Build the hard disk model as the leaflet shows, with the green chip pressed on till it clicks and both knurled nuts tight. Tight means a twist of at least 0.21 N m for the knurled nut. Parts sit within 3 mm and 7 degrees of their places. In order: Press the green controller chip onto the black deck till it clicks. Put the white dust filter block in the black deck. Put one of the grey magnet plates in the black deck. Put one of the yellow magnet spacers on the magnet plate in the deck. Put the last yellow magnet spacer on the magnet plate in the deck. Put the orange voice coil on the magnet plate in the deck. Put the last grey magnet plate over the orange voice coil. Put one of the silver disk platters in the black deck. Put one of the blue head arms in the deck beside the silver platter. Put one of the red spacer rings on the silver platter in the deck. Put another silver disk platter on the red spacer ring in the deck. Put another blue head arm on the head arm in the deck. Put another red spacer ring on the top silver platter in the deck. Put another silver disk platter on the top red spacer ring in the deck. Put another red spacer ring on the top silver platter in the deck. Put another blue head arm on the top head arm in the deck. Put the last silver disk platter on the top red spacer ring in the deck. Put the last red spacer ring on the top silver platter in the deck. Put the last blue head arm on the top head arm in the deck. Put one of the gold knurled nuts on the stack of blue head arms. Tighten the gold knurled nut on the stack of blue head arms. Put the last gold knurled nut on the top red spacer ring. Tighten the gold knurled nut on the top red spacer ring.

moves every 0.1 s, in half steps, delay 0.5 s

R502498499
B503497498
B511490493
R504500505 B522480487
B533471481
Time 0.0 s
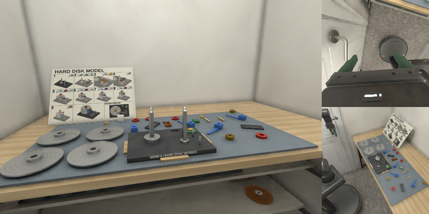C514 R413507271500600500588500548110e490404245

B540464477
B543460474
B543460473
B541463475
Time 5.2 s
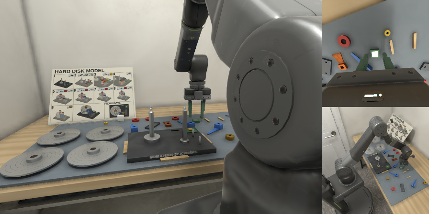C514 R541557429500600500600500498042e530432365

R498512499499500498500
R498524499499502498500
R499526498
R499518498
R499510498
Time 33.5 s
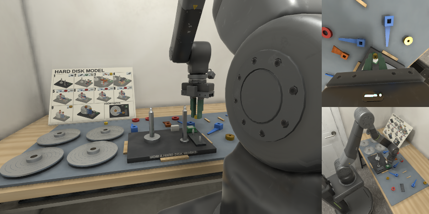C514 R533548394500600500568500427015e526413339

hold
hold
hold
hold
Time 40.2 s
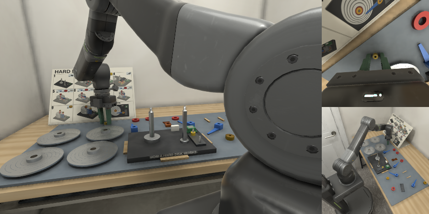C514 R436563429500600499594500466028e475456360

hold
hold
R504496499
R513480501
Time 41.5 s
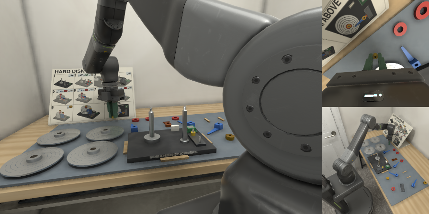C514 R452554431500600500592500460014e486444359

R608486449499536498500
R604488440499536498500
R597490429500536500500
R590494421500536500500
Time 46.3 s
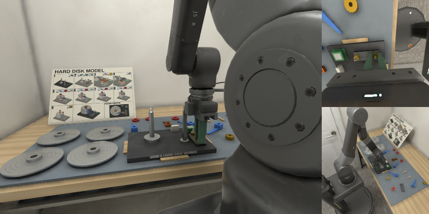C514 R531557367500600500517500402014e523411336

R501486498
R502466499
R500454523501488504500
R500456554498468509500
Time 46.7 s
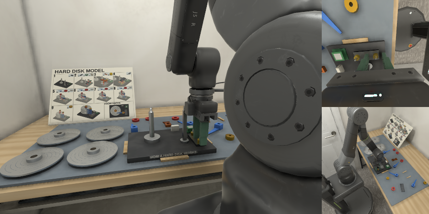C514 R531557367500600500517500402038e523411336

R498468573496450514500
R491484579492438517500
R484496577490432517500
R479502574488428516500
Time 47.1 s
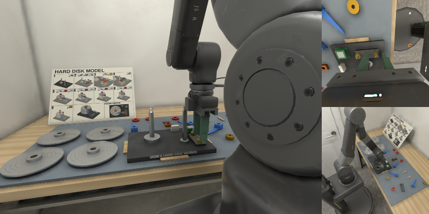C514 R531551369499600500521501402038e525408330

R474506572485428514500
R471508568483428513500
R468512565482428511500
R465514562483430507500
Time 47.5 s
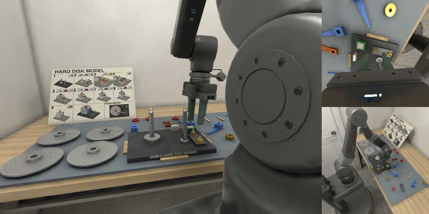C514 R529547385489599492560500420038e528412338

R462516556483434505500
R461516552482438503500
R461520546488452501500
R461522540494470500500
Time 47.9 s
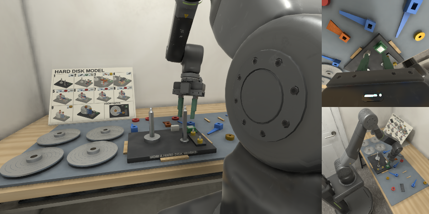C514 R523549400489596473593500463038e524423354

R467522530496486501500
R476520519498494501500
R488514510
hold
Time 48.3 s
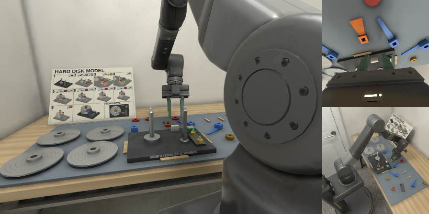C514 R514553412503591459600500507038e515437367

R499500498
hold
hold
hold
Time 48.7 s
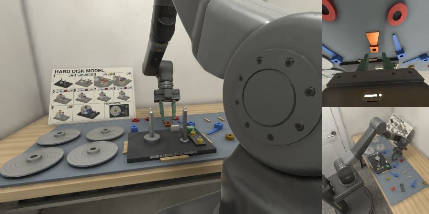C514 R508557417506590457599500514038e511444371

R499512498502502499500
R499524498
R500524500
R502518499
hold
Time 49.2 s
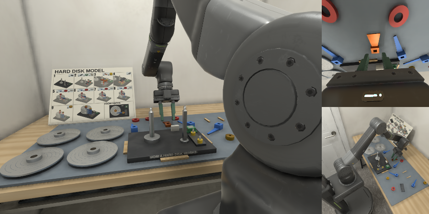C514 R508557417506590458599500514038e511444371

hold
R499498498
hold
R499500498500500500479
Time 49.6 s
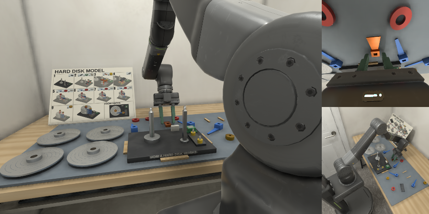C514 R508561418505591458599500513038e510446373

hold
hold
hold
hold
hold
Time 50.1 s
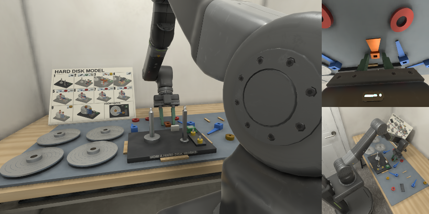C514 R508562417505591458599500513038e510447373

R501494498
R502474493500502500500
R502450485500508500500
R505432467500530500500
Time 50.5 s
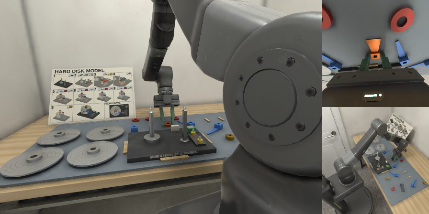C514 R508562417505591458599500513025e510447373

R507424450500554500500
R510426439500570500500
R509432435500578500500
R510438433500580500500
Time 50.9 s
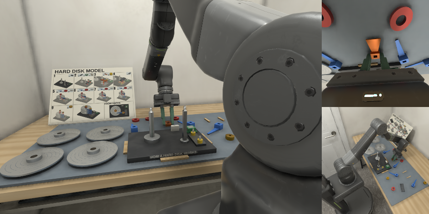C514 R508559417505591458599500512025e511443370

R512440432498580501500
R514444430498580501500
R516448429500578500500
R516454429500576500500
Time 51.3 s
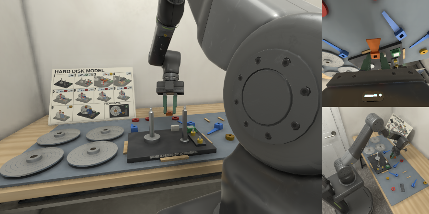C514 R510544406488591460595500470025e520426357

R516462429500568500500
R516474431500550500500
R515486436498530501500
R512502455498514501500
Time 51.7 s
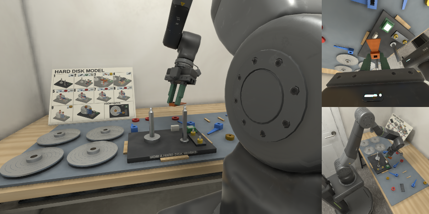C514 R513531391467591474561500421025e530411336

R508514475
R503514489
hold
hold
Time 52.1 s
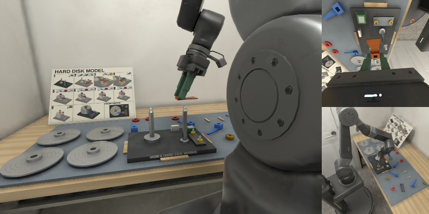C514 R517524376459591491521500402025e534403316

hold
R500514500502498499500
R500528500
R501530502
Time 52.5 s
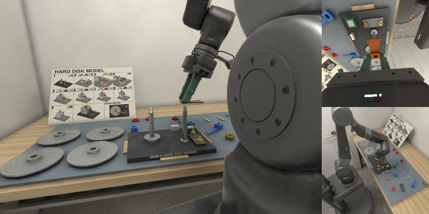C514 R519527371458591492517499402025e535403315

R500526500
R499536498
R499550498
R500564500
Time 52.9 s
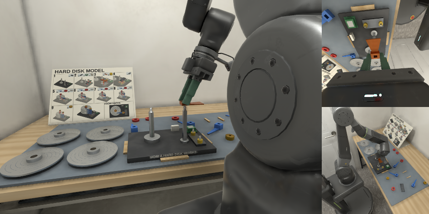C514 R519530372459591492518500402025e534403318

R500566500
R500566500
R499560498
R501546498
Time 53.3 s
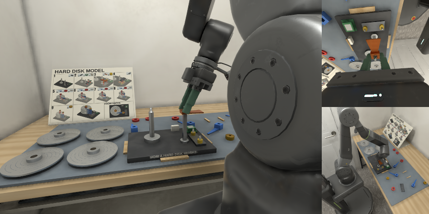C514 R519538372459591492518500402025e534406326

R501530498
R499514498
hold
hold
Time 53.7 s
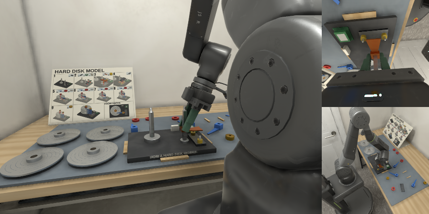C514 R519552372459591492518500402025e533413340

hold
R501500498500500500540
R499500498500500500540
R499498498500500500540
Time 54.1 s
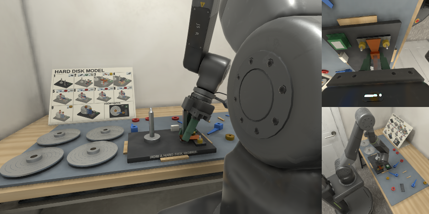C514 R519556372459591493518500402025e533415345

R499498498500500500540
R501498498500500500540
R499500498500500500540
R499500498500500500525
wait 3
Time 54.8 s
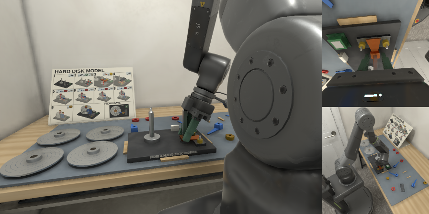C514 R519556372459591492518500402057e533415344

hold
hold
R502486499
R502466501
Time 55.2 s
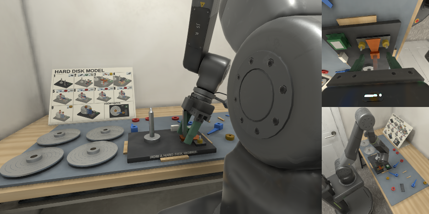C514 R519556372459591492518500402084e533415345

R523454508501494498500
R556456524502486493500
R585468537503472489500
R601484542506456484500
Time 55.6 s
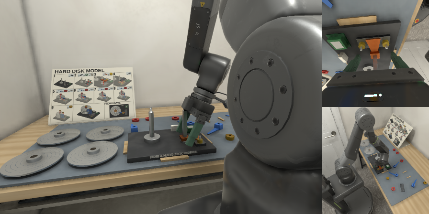C514 R519555372459591492518500402090e533415344

R610498546509444481500
R613506547511442478500
R611510548513442480500
R609514549516440481500
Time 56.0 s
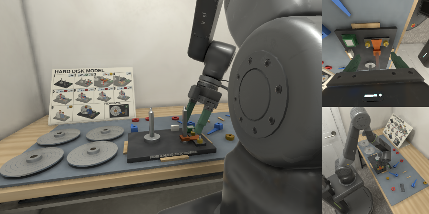C514 R530547377464593489529500404090e537411338

R610518550516440483500
R608520551519442484500
R603522550520446488500
R594524547516454491500
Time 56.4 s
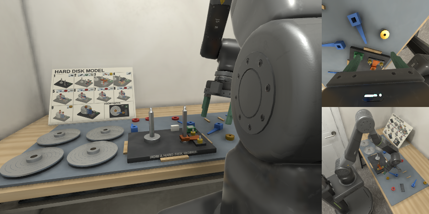C514 R553547387482597486566501424090e543415344

R580524540513468494500
R565522532509482495500
R548522522505492496500
R528520513
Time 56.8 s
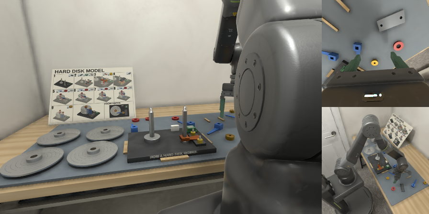C514 R576551399496600494591501458090e551421351

R516514506
hold
hold
hold
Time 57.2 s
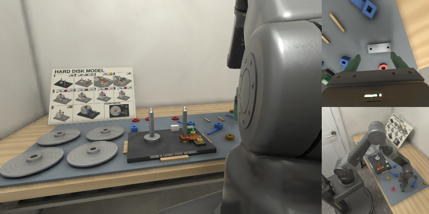C514 R591556407500600500596500474090e559427357

hold
hold
hold
R497498497
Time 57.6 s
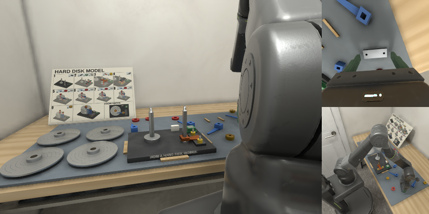C514 R593558408500600500596500474090e560428358

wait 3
R500510500500498500500
R500522500498498501500
R500522500
R499516498
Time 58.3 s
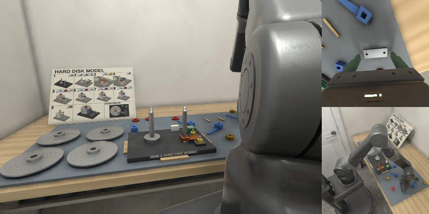C514 R593558407500600500596500474090e560428358

R499508496
hold
hold
R499498498500500500479
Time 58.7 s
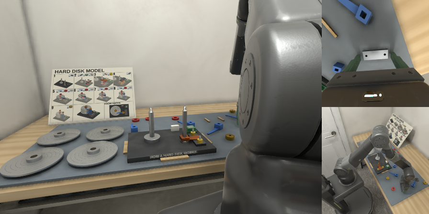C514 R593562408500600499597500475090e561431360

hold
hold
hold
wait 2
R497494497
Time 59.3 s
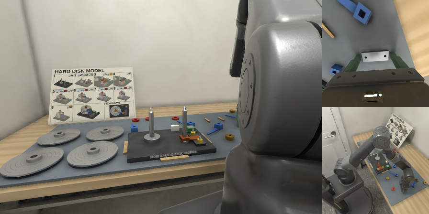C514 R593563408500600499597500475090e561431361

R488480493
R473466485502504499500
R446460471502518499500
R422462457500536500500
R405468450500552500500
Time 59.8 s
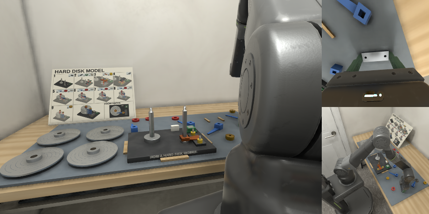C514 R593563408500600499597500475078e561431361

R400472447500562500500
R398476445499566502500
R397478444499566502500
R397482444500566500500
